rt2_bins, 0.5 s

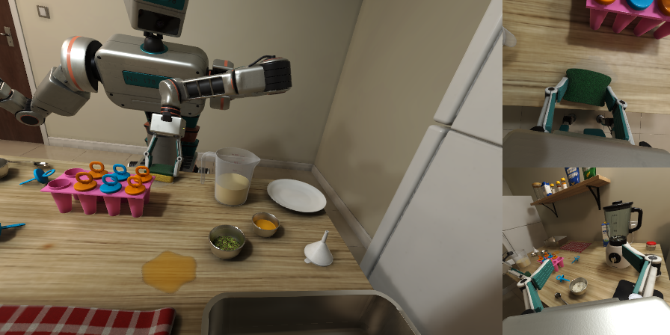R 488 -494 288, 84 54 -7, 54 -84 3, 144. L 488 103 24, 41 -5 -91, -11 -99 1, 79. Camera 1195 282 404, -89 15 -43, 9 98 15

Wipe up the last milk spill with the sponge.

0 128 128 128 128 128 128 0 122 76 128 128 128 128 119
